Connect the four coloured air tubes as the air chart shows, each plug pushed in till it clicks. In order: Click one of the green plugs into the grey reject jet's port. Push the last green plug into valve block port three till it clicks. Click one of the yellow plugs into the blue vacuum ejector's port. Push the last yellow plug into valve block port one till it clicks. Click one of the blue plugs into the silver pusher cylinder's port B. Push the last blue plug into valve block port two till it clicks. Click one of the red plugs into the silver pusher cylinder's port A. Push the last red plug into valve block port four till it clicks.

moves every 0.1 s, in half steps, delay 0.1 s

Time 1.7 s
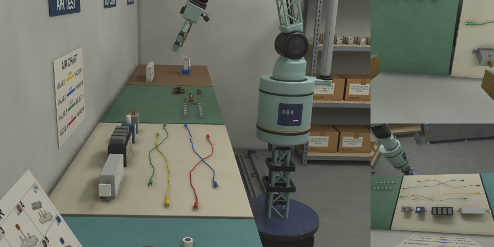C516 R494562824459591507490503401176e607398832

hold
B502500500
B507500500
B514500500
B521500500
B528500501
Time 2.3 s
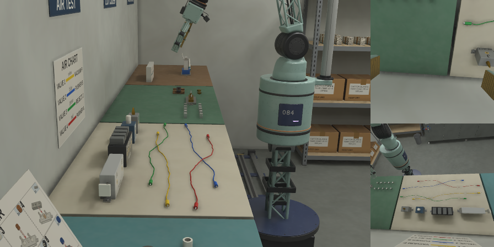C516 R494562821459591507490502401176e607398829

B534500501
B541500501
B547500500
B552499500
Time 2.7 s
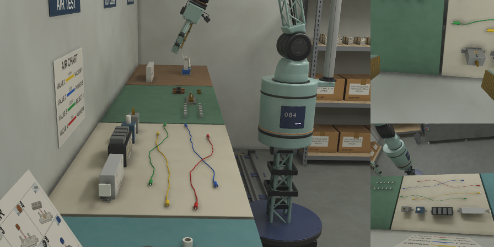C516 R494562808459591507490503401176e607398816

B557499501
B561500501
B564500501
B567499501
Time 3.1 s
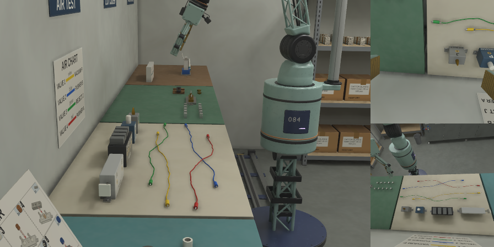C516 R494562784459591507490503401176e607398793

B570499501
B572500501
B572500501
B572499501
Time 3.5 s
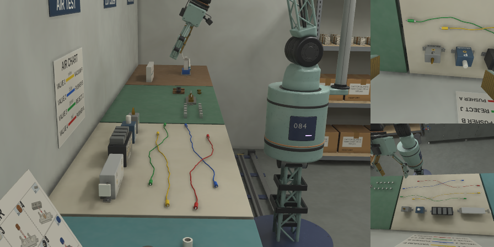C516 R495562755459591507490503401176e607398764

B572499501
B571499501
B569499501
B566499501
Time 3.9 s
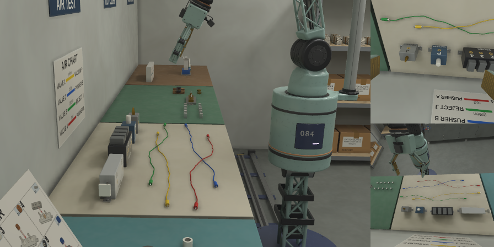C516 R495562725458591507490503400176e608398734

B563500501
B559500501
B554499501
B549499501
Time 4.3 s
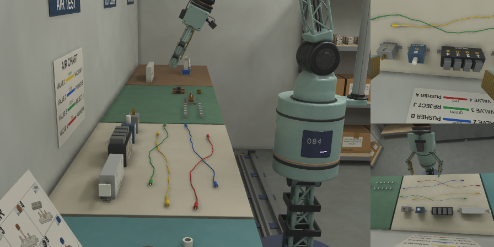C516 R496562699458591507491503400176e608398708

B544499501
B538499501
B531499501
B524500500
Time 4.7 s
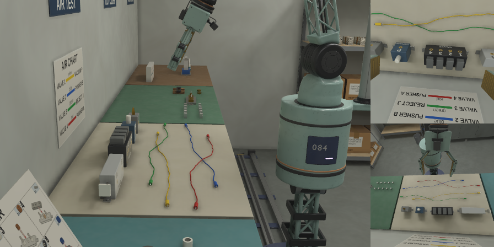C516 R495562679458591507491503400176e608398689

B518500500
B511500500
hold
hold
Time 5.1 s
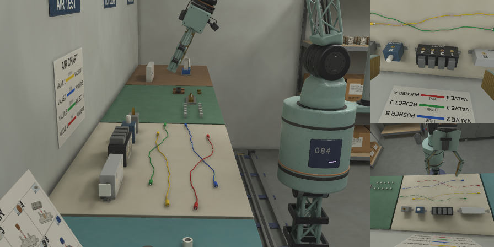C516 R496562671458591507491503400176e608398681

hold
hold
hold
hold
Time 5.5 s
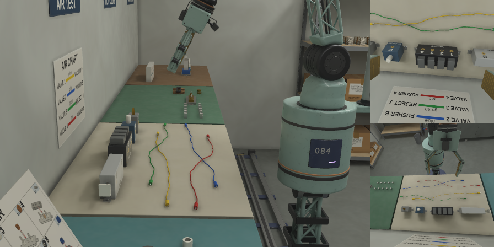C516 R496562672458591506491503400176e608398681

R500498500
R500490500e500490500
R500476500e500476500
R500462500e500462500
R500450500e504456501
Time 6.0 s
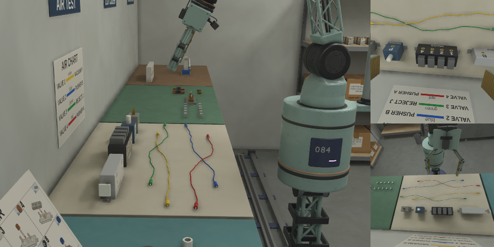C516 R496560671458591506491503400176e609396681

R500446500e507454501
R500452500e503456500
R500456500e502456501
R500458500e500458500
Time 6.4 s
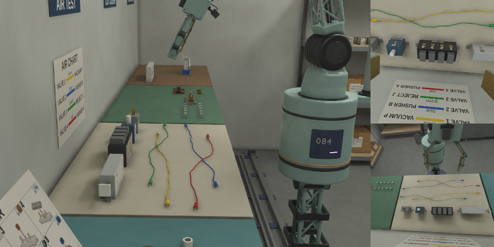C516 R496549671458591506491503400176e610386681

R500458500e500458500
R500460500e497458500
R500460500e498458499
R502458501e498458499
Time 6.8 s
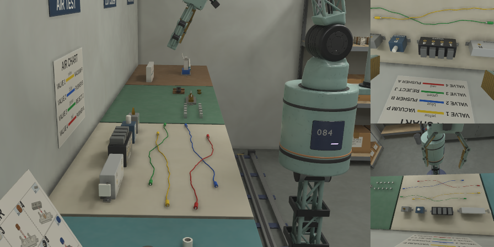C516 R496541671458591506491503400176e610378681

R500460500e497456500
R500468500e489458498
R500482500e489472498
R500494500
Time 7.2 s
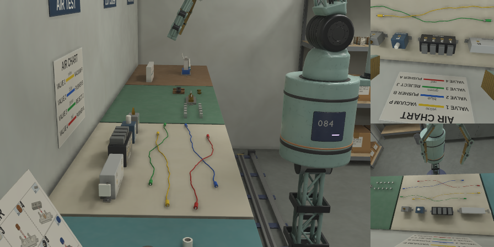C516 R496533671459591506491503400176e609369681

hold
hold
hold
hold
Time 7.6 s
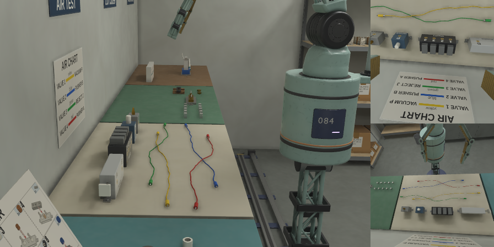C516 R496532671459591506491503400176e608367681

hold
R498502499497502500500
R496504499496506499500
R494508498494510500500
R491512495492514501500
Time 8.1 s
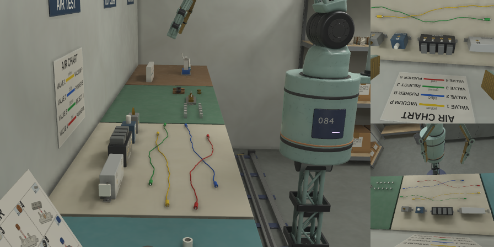C516 R495533671459591506489501401176e607368681

R491518495487520499500
R486520495484524500500
R483524496482528500500
R481524494480532501500
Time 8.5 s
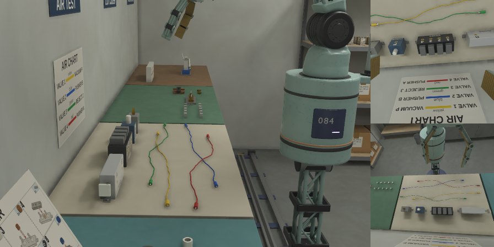C516 R493536670460591504476493403176e603369681

R479530497479536500500
R474532499476540500500
R470534501473544500500
R468536504473548500500
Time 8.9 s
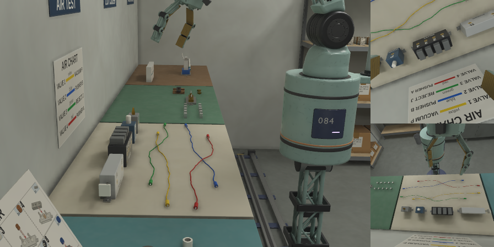C516 R489542670460592500452479415176e594371680

R465538507472552502500
R462540510472556502500
R460542516472558502500
R456546520470562503500
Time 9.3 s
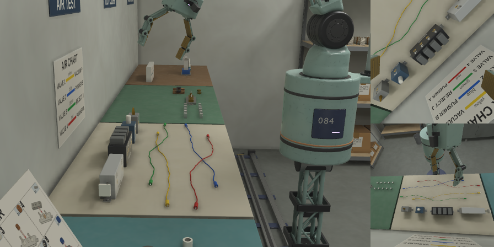C516 R482550671460591497425465444176e583376681

R454548529470566503500
R456550538470568503500
R456552544470570503500
R457556553472574505500
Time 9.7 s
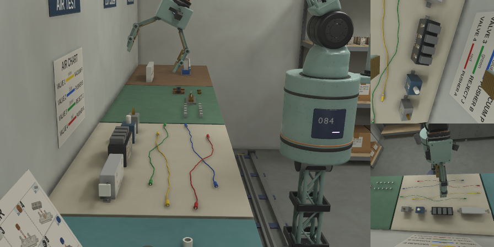C516 R472560676457590497410457493176e569382683

R459558562473576506500
R465562570475578507500
R471562576477578509500
R477564581478578507500
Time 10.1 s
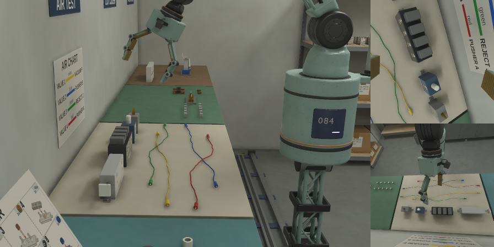C516 R464571688455589503423459549176e555390687

R482566588479578509500
R489568591482580508500
R499568595484580510500
R505566597488578511500
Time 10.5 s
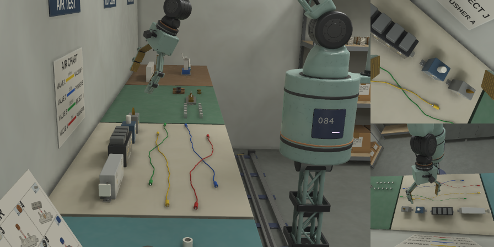C516 R460585706455588514466469589176e541400692

R510564601491578511500
R514560603494578513500
R520556602498576514500
R527552603500572516500
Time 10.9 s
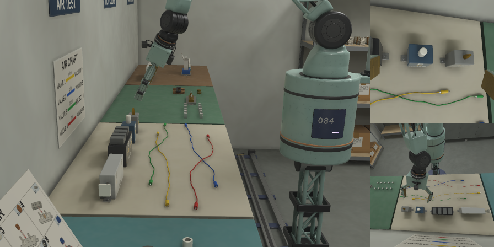C516 R461598726460587529521478595176e529411699

R530548600502568515500
R535544597505566515500
R539540589507564514500
R544538583507560514500
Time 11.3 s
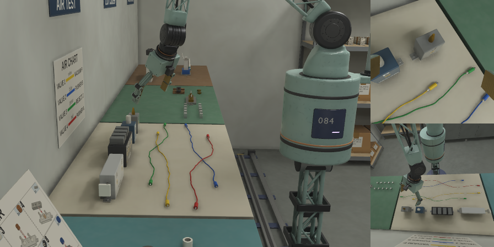C516 R467608747469584545566485573176e520422705

R546534578509554514500
R549530569509550514500
R548526560509546511500
R546522554511542509500
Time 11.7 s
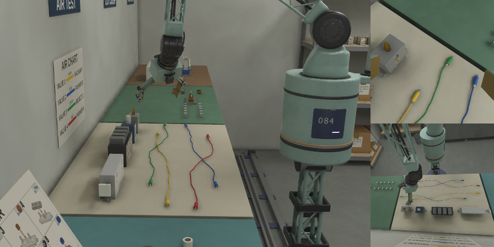C516 R476616763482580557591492541176e514432711

R544520547509538508500
R540518540510532506500
R538514533509526505500
R531512525509522505500
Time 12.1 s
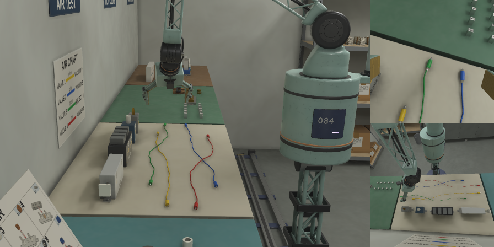C516 R486620773493576565599497514176e510439715

R524508518507518504500
R518506513506514502500
R511504509
hold
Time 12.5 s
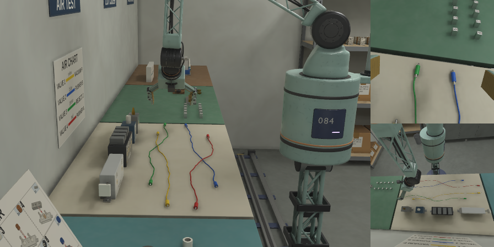C516 R491622777500573568600500500176e507443716

R502500501500502500500
hold
hold
R499500502500500500460
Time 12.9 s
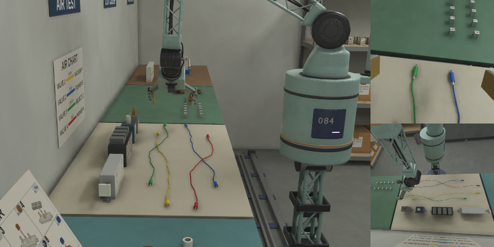C516 R492622778501573569600500498176e507444717

R495504503500500500460
R490510505500500500460
R482520508500500500460
R475528510500500500460
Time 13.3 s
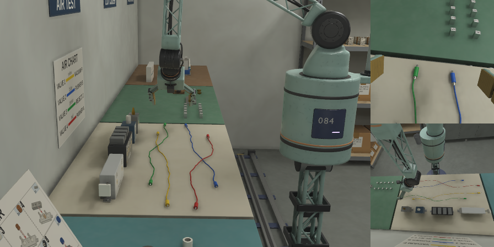C516 R491623779501573569600500498159e507445717

R470534513500500500460
R471536515500500500460
R473538513502500501460
R477542512502500501460
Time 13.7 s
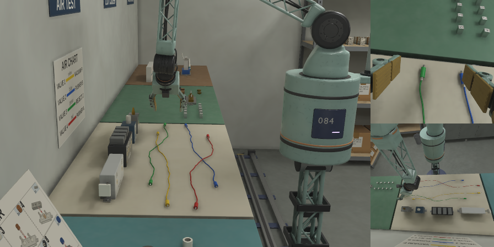C516 R485630781502573569600499497110e503452719

R483538507500500500460
R490534505499500502460
R493524502499500502467
R497516500
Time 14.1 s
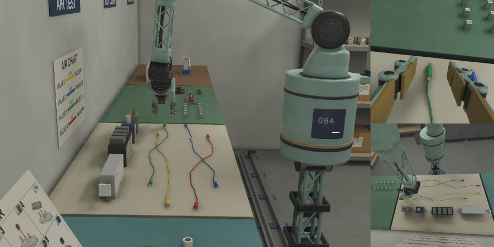C516 R482637783503572569600499496052e499460720

hold
R500500500
hold
hold
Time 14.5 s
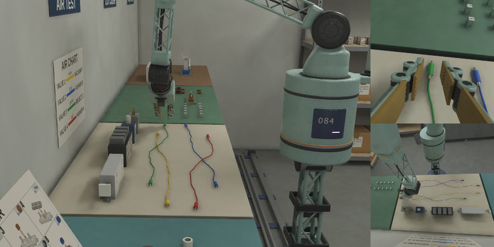C516 R481640783503573569600499496034e499462721

R502506504500498500494
R501514508
R499526513
R499530513
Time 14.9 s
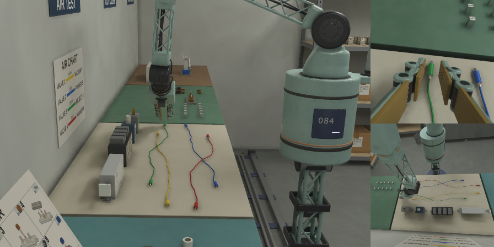C516 R481641784502573569600499497028e498463722

R502534510
R500530506500500503500
R500520503
R500512500
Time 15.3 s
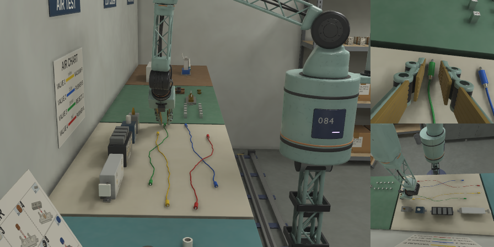C516 R481647786502573569600500497028e496469724

R500506500
hold
R500502500500500500472
hold
hold
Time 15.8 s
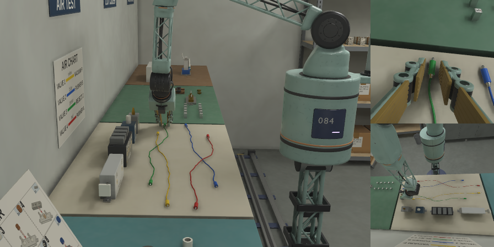C516 R481649786502572569600500497028e496471724

hold
hold
hold
hold
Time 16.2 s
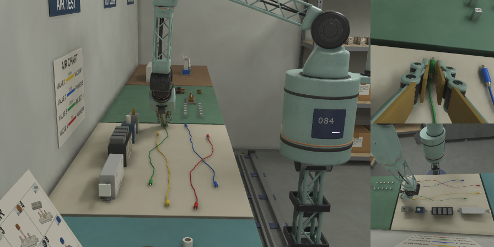C516 R481649786502572569600500497011e496471724

hold
R500494500500494500500
R500488500500488500500
R500476500500476500500
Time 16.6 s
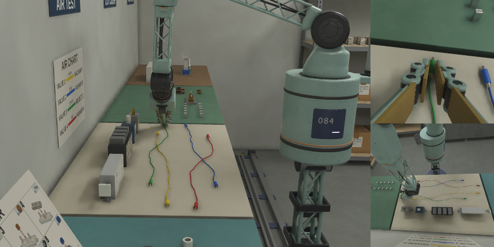C516 R481648786500572569600500500011e496470724

R501468498500468500500
R501462496500462500500
R500460494500462500500
R499462492500460500500
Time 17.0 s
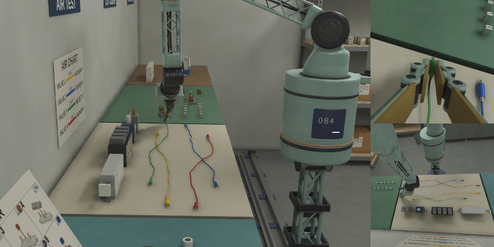C516 R481641785484572567597500523011e499464727

R498462487500460500500
R498464485500460500500
R494466479500460500500
R494472476499460502500
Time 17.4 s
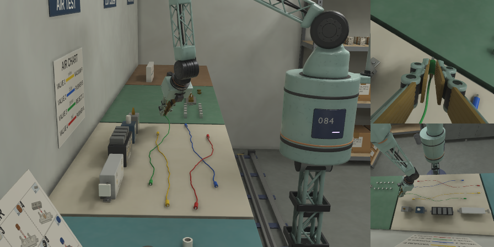C516 R481634782467572561587499549011e505456732

R492476472499460502500
R491482468499458502500
R489486467497458500500
R489494467497458500500
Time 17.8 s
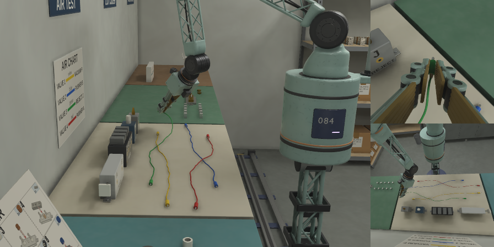C516 R479629776451572549570499571011e509451738

R486502467497458500500
R484510467499458502500
R482516471499456502500
R481522476497456503500
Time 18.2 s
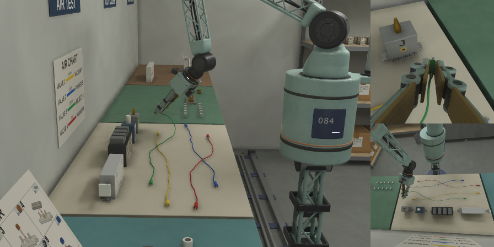C516 R477629769440573534548499588011e512450746

R477526480496456502500
R475528486496458502500
R477530493497458500500
R480528496497462500500
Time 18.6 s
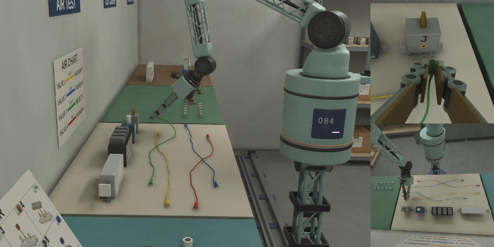C516 R472634764433573515521499598011e515455757

R482524500497468500500
R487518502499478502500
R493512505499486502500
R496506505
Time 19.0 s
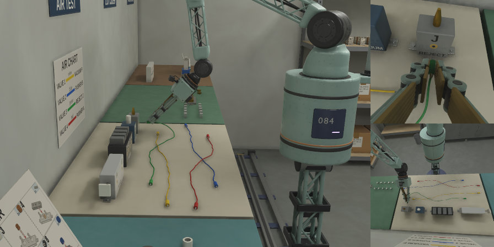C516 R469639764431572501501500600011e519459767

R497502503500498500500
R499500502
hold
R497500500
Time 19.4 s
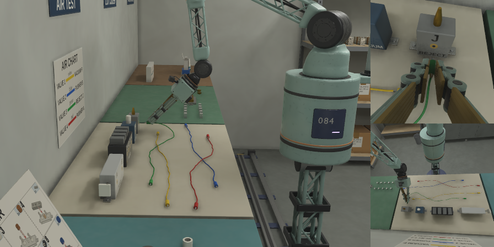C516 R469639764431572499499500600011e520460769

R491500498
R483500498
R477500499
R474500499
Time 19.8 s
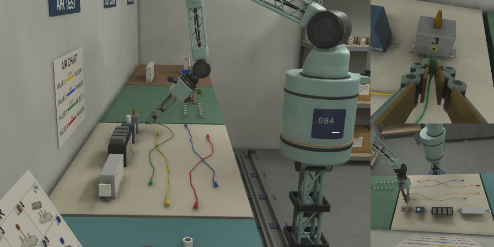C516 R466639764431572500499500600011e519460768

R477500499
R480500501
R483498501
R483498498
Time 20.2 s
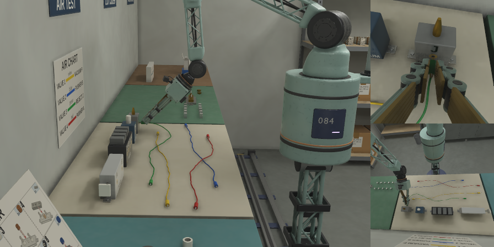C516 R462639764431572500499500600011e518460766

R480500499
R477500499
R476500500
R479500500
